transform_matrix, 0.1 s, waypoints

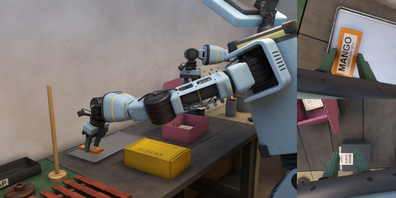R 559 -239 180, -4 13 -99, 100 7 -3, 33. L 660 438 49, 34 2 -94, 3 -100 -1, 47. Base. Camera -307 1321 572, 58 -78 -24, -81 -59 -2
right matrix: -0.062 0.997 -0.039 0.559 0.989 0.067 0.130 -0.239 0.132 -0.030 -0.991 0.180; gripper: 0.033
left matrix: 0.940 0.033 0.340 0.660 0.029 -0.999 0.016 0.438 0.340 -0.006 -0.940 0.049; gripper: 0.047
base: 0.000 0.000 0.000

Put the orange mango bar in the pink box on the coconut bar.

right matrix: -0.055 0.998 -0.041 0.558 0.990 0.060 0.128 -0.240 0.130 -0.033 -0.991 0.181
left matrix: 0.939 0.042 0.341 0.649 0.039 -0.999 0.017 0.427 0.341 -0.003 -0.940 0.131; gripper: 0.045
base: -0.001 0.000 0.000
